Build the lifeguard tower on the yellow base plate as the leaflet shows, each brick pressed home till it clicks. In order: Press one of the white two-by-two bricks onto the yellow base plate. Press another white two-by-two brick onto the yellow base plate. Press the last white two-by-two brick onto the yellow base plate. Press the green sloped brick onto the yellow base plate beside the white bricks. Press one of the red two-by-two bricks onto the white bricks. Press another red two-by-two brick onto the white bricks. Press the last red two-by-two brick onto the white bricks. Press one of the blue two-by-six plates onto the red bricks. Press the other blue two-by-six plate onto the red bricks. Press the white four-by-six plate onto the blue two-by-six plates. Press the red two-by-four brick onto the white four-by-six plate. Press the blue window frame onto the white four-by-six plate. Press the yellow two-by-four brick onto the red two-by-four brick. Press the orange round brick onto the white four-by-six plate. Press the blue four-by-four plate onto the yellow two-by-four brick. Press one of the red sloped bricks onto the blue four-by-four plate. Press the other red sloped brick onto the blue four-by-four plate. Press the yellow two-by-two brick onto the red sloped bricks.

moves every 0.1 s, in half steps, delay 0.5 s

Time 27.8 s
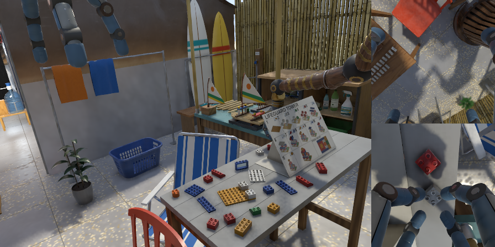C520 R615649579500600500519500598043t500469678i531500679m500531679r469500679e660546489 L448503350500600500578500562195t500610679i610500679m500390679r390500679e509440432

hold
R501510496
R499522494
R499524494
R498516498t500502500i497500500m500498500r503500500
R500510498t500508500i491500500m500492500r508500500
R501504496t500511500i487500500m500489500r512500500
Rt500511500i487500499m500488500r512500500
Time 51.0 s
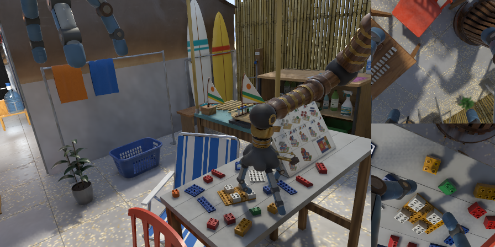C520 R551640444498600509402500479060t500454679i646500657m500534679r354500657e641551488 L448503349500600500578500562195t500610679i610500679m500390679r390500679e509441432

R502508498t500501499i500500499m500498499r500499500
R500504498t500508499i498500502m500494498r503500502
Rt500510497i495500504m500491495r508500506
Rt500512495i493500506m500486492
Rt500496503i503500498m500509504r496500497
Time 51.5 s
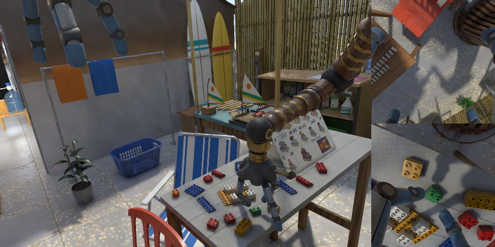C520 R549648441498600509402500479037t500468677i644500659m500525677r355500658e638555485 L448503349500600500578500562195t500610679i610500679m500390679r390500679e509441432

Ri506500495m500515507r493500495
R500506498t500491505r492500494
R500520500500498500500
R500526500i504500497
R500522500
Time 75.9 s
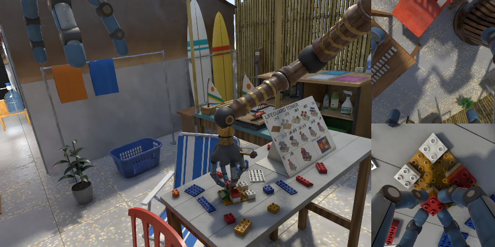C520 R530649477501600500402501478030t500475678i525500679m500524678r476499678e621535500 L448503349500600500578500562195t500610679i610500679m500390679r390500679e509441432

R490476441500496502500t500497501m500503501e478498498
R486484412500494500500m500503501r497501501e463510489
R481492391500494500500e453520481
R480500385500492500500
R484504387500490498500
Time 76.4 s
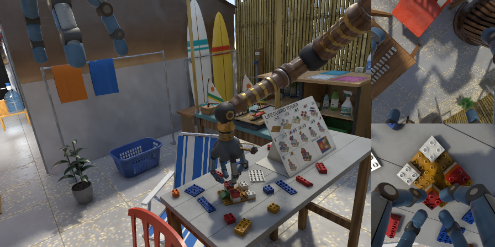C520 R529643474500600500403500477038t500471678i529500678m500529678r471499678e622532501 L448503350500600500578500562195t500610679i610500679m500390679r390500679e509441432

R485510404500492500500
R490518423500496500500
R493524450500498500500
R497524471500498500500
R500520490500498502500
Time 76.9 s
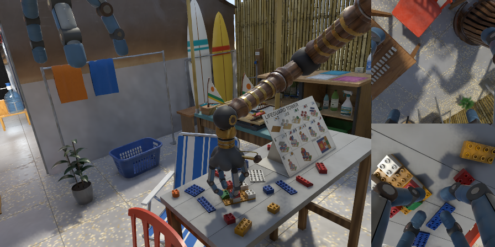C520 R525641446500600500404500471043t500469678i531500679m500531679r469500679e610538496 L448503349500600500578500562195t500610679i610500679m500390679r390500679e509441432

R503514496
R502510498
R502508498
hold
hold
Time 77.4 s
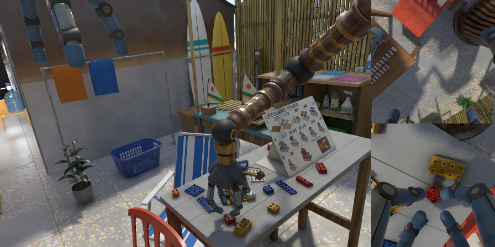C520 R523647434500600500405500468043t500469678i531500679m500531679r469500679e604544490 L448503349500600500578500562195t500610679i610500679m500390679r390500679e509441432

hold
R500512500e492498499
R500524500
R502524498
R502518498t500502500i498500500m500497500r502500500
R502512498t500508500i492500500m500492500r508500500
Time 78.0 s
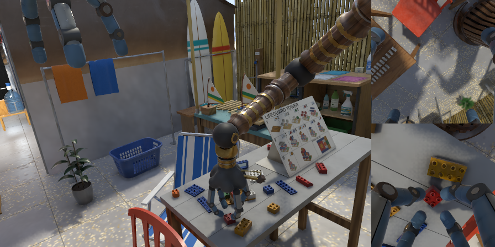C520 R523649434500600500405500468043t500469678i531500679m500531679r469500679e604545489 L448503349500600500578500562195t500610679i610500679m500390679r390500679e509441432

R502508500t500511500i488500500m500488500r512500500
Rt500511500i488500500m500488500r512500500
Rt500508501i489500500r512500500
Rt500507495i488501492m500487492r512500493
Rt500516489i475501483m500474483r524500483
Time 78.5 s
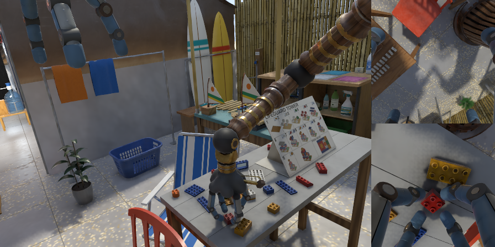C520 R523654434500600500405500468041t500470678i530500679m500530679r469500679e603546488 L448503349500600500578500562195t500610679i610500679m500390679r390500679e509441432

Rt500523483i466500474m500465474r534500474
Rt500517489i474500483m501474483r526500483
Rt500515491i477500486m501477486r522500486
hold
hold
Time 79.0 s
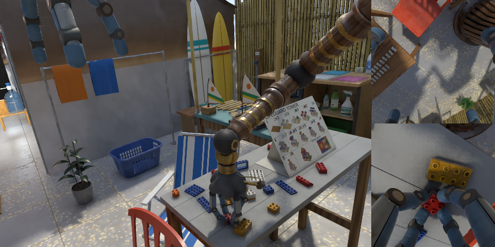C520 R523655434500600500405500468026t500477680i523500680m500524680r477500681e604546487 L448503349500600500578500562195t500610679i610500679m500390679r390500679e509441432

R502484498
R502468500
R509448508500502500500
R521436520500504500500
R542440546500506500500t500516491i475501485m501475485r524500486e549462542
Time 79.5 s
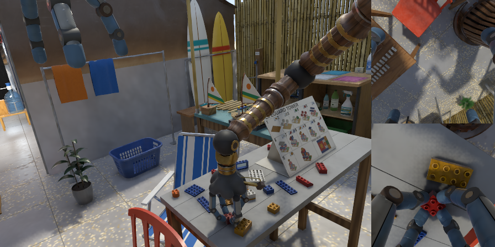C520 R523655434500600500405500468025t500478678i522499678m500523678r477500678e604546487 L448503349500600500578500562195t500610679i610500679m500390679r390500679e509441432

R564456571500508498500t500518490i472500483m501472483r527500484e573456548
R576476585500508498500t500521488i469500480m501469480r530500481e588460542
R578494587500508500500t500522487i468500479m501468479r531500480e594466533
R569508578498506500500t500519488i471500481m501471481r528500482
R558516561498504498500t500515492i477500487m501477487r522500488
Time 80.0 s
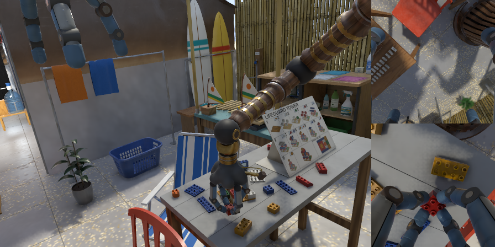C520 R526643438499600500405499470025t500478678i522499678m500523678r477500678e611540494 L448503349500600500578500562195t500610679i610500679m500390679r390500679e509441432

R539520542501504496500
R520522522
R509522508i477501486
R502516500
R500510498
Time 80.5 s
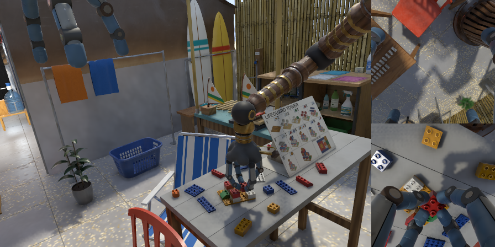C520 R545640460499600500403499476025t500478678i522499678m500522678r478500678e634532503 L448503350500600500578500562195t500610679i610500679m500390679r390500679e509441432

R500506498
hold
R500500498
hold
hold
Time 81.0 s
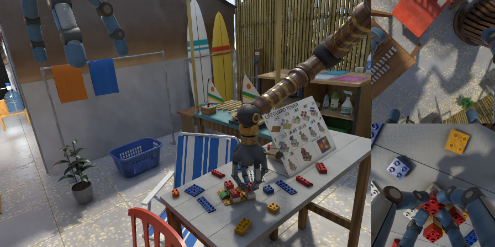C520 R549646465501600500403501478025t500478678i522499678m500523678r477500678e636533502 L448503349500600500578500562195t500610679i610500679m500390679r390500679e509441432

R500500498500502500500
R503502496
R503504496
R500506498
R500510498
R500512498
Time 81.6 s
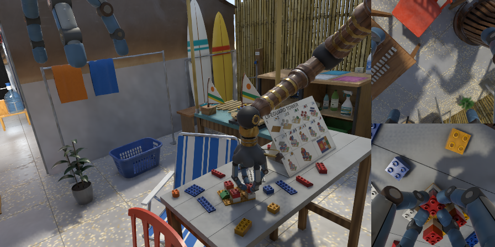C520 R549647465501600500402501478025t500478678i522499678m500523678r477500678e636534501 L448503349500600500578500562195t500610679i610500679m500390679r390500679e509441432

R502512498
R502516498t500518490i474500484m501475485r525500485
R502514498t500520488i471500482m501471482r528500483
Rt500522486i468500479m501468479r531500480
Rt500521487i468501479r532500479
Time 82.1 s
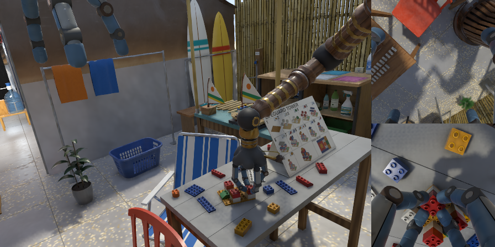C520 R549649465501600500402501478025t500478678i522499678m500523678r477500678e636535501 L448503349500600500578500562195t500610679i610500679m500390679r390500679e509441432

hold
R502510498
R500504498
R500498498t500516491i475500486m500475486r524500486
R500496498t500506497i491500496m500491496r509500496
Rt500499500i501500500m500501500r499500500
R500496498t500499500
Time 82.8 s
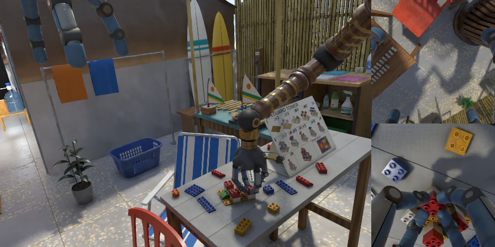C520 R549649465500600500402500478024t500478678i522499678m500522678r478500678e636535501 L448503349500600500578500562195t500610679i610500679m500390679r390500679e509441432

R503494496t500499499i501500499m500501499r499500499
R503490496t500498499i501500499m500502499r499500499
R500484498t500497499i503500499m500503499r497500499
R500476500t500497500i503500500m500503500r497500500
R501470504500504502500t500497500i504500500m500504500r496500500e502482511
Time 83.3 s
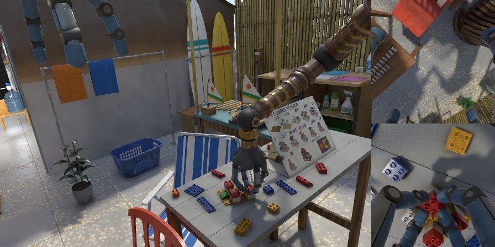C520 R549649465501600500402501478029t500476678i524499679m500524679r476500679e636535501 L448503350500600500578500562195t500610679i610500679m500390679r390500679e509441432

R505470527500512502500t500497501i504501501m500504501r496500501
R508472556500520500500t500497501i504501501
R511476585500528500500r497500501
R514482604500538500500t500498501
R510484614500544500500m500501500
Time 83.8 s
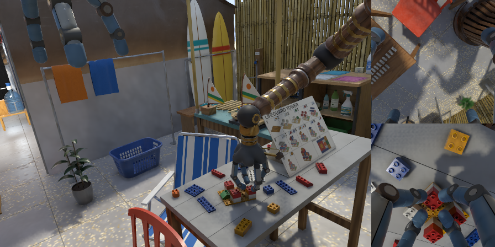C520 R549644465500600500402500480036t500472677i527499678m500528678r472500678e637532502 L448503349500600500578500562195t500610679i610500679m500390679r390500679e509441432

R502482612500548500500e516492501
R496478611500550500500e502494502
R492478612502554500500e493498503
R496480611502556500500e491500502
R505482609502556500500e492502501
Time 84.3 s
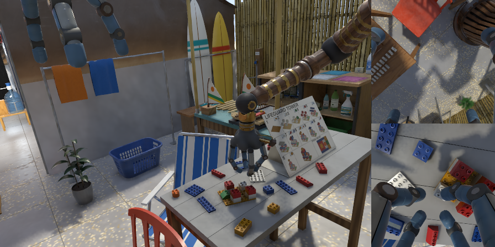C520 R551638489500600499400500510042t500469679i531500679m500531679r469500679e647528504 L448503349500600500578500562195t500610679i610500679m500390679r390500679e509441432

R523488608502558500500e500504498
R542494603502558500500e509504496
R560500596502558500500e520506493
R571504588502558500500e524508492
R579508581502558498500e526510489
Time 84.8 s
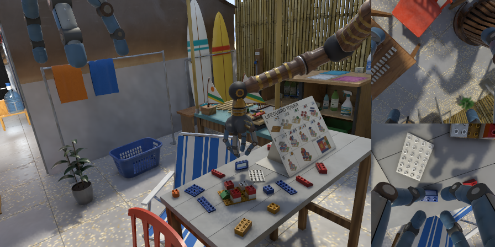C520 R550633521500600499419500558043t500469679i531500679m500531679r469500679e648527504 L448503350500600500578500562195t500610679i610500679m500390679r390500679e509441432

R584510576502556498500e522510490
R586512573502552500500e522508490
R589514569502550500500e522508490
R595516558502546498500e523510488
R597518546502542498500e527510487
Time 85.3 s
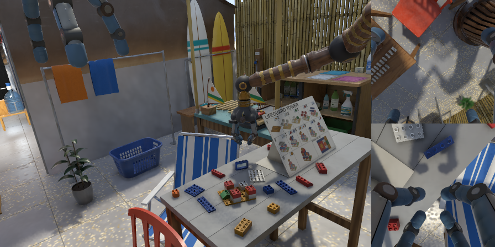C520 R569634550500600499468501595043t500469679i531500679m500531679r469500679e654529502 L448503350500600500578500562195t500610679i610500679m500390679r390500679e509440432

R585522526502536500500e528514483
R568530504502528500500e524518480
R542532493502518498500
R519530495502510498500
R503522496
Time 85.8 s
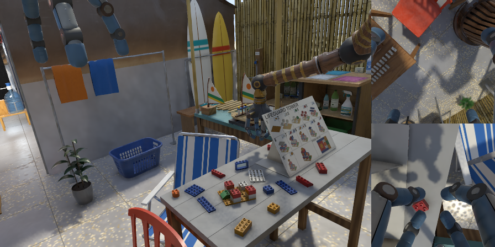C520 R592639566500600499509501600043t500469679i531500679m500531679r469500679e663531498 L448503350500600500578500562195t500610679i610500679m500390679r390500679e509441432

R499514496500502498500
R501508496
R501504496
R500500498
R500498498
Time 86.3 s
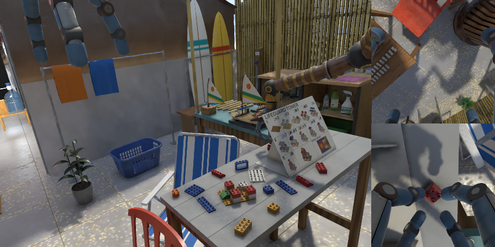C520 R603647567499600500525500597043t500469679i531500679m500531679r469500679e667535495 L448503349500600500578500562195t500610679i610500679m500390679r390500679e508441432

hold
hold
hold
hold
R499496496
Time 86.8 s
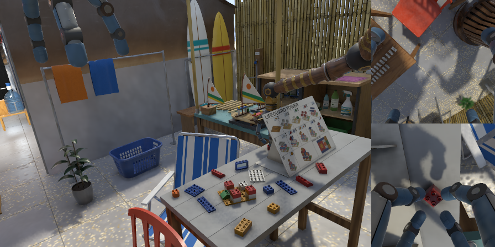C520 R603649567500600500526500597043t500469679i531500679m500531679r469500679e665536494 L448503350500600500578500562195t500610679i610500679m500390679r390500679e509441432

hold
R499496496
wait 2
R498510498
R498524498
R500524498
R501518496t500503500i497500500m500498500r502500500
R501510496t500508500i492500500m500492500r508500500
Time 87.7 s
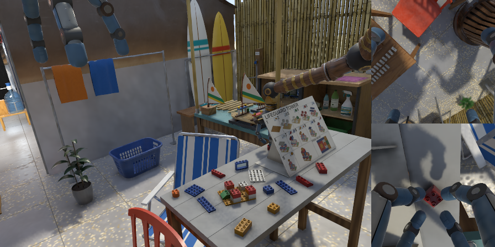C520 R602649567500600500525500597043t500469679i531500679m500531679r469500679e666536494 L448503350500600500578500562195t500610679i610500679m500390679r390500679e509441432

R499504496t500512500i488500500m500489500r512500500
R500500498t500512500i488500500m500488500r512500500
Rt500511500i488500500m500488500r512500500
Rt500508495i488500493m500488493r512500493
Rt500517488i475500483m500475483r525500483
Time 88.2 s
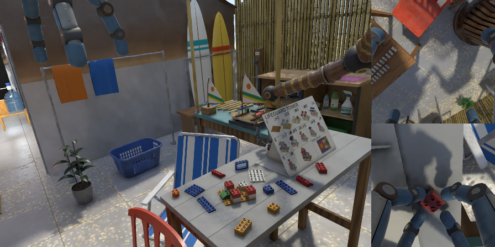C520 R602654567500600500526500597041t500470679i530500679m500531679r469500679e662539494 L448503350500600500578500562195t500610679i610500679m500390679r390500679e509441432

Rt500524481i466500473m500466473r534500473
Rt500523484i467500476m500467477r533500477
Rt500522486i468500478r532501479
Rm501468479
Ri469500479
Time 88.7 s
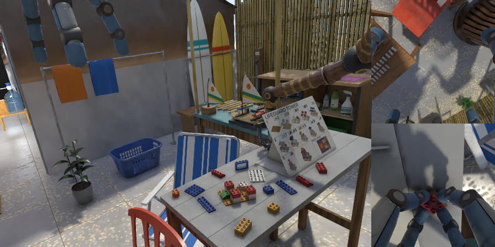C520 R602654567500600500525500597026t500478681i523500681m500524681r477500681e662539494 L448503349500600500578500562195t500610679i610500679m500390679r390500679e509441432

R499494496
R498484498
R496468497e506484509
R481450491500496500500e510476512
R460442483500494500500e499478514
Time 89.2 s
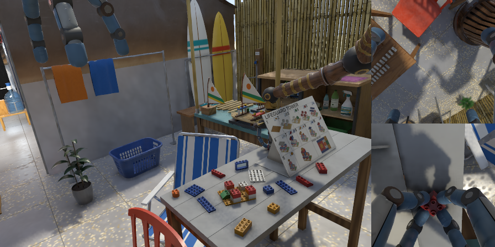C520 R602655567500600500525500597025t500479678i522500678m499523678r477500678e662539494 L448503350500600500578500562195t500610679i610500679m500390679r390500679e509441432

R426456470500492500500e475488516
R400478457500488500500e450498517
R390492443498486500500e443506512
R396494434498486500500e448508509
R404494424500484500500e457510504
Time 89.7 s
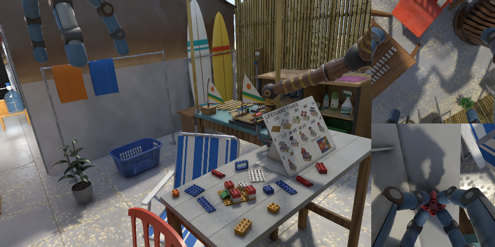C520 R599647566500600500524500597025t500479678i522500678m500523678r478500678e665535495 L448503350500600500578500562195t500610679i610500679m500390679r390500679e509441432

R410494416500484502500e461510501
R415494409500484502500e459510501
R419494408500484500500e457510500
R430494402500484500500e464514497
R444498392500484500500e475516493
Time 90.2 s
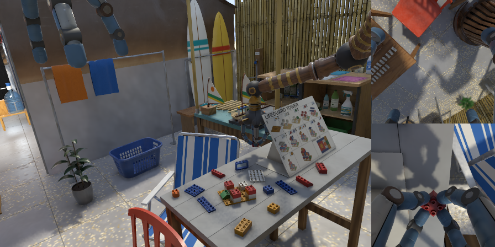C520 R573643552500600500512500599025t500479678i522500678m500523678r478500678e654536498 L448503350500600500578500562195t500610679i610500679m500390679r390500679e509441432

R462500383498484502500e488518490
R475500380498484502500e496520487
R485500379500486500500e499520486
R490502378500486500500e495522485
R492504389498488500500e490522486
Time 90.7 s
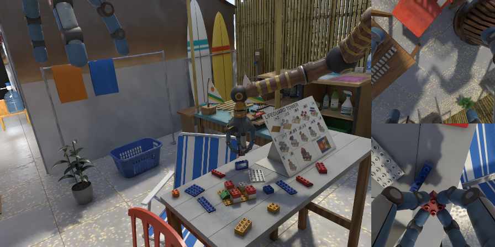C520 R552642527500600501496499600025t500479678i522500678m500523678r478500678e647539497 L448503350500600500578500562195t500610679i610500679m500390679r390500679e509441432

R493506407498492500500e488520488
R494506432498494500500e488514490
R496506453
R499510473
R500512488
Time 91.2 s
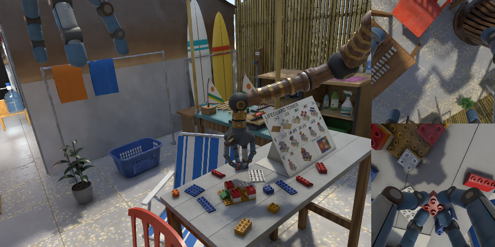C520 R546642494499600501482499598025t500479678i522500678m500523678r478500678e647545493 L448503349500600500578500562195t500610679i610500679m500390679r390500679e509441432

R501510496
R500506498
R500502498
R500500498
hold
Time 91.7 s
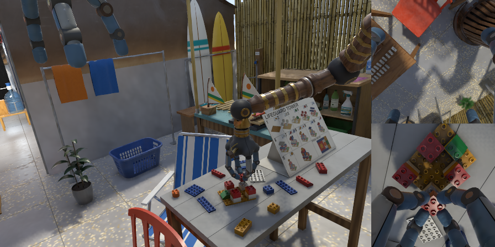C520 R545645480500600500479500598025t500479678i522500678m500523678r478500678e646548490 L448503349500600500578500562195t500610679i610500679m500390679r390500679e509441432

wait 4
R502500498
hold
hold
hold
R501498496502498500500
R503500494
